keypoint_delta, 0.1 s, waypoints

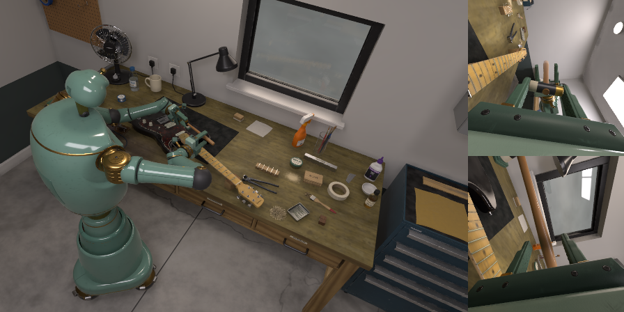R -31 1025 1178, 59 0 81, 0 -100 0, 58. L -134 1031 1295, 70 -3 -72, -22 -96 -18, 59. Base. Camera 1225, 8 69 72, 99 -12 0

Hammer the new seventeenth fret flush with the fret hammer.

R499500500502500500503500500 L500499501502511501497491497 B500500500
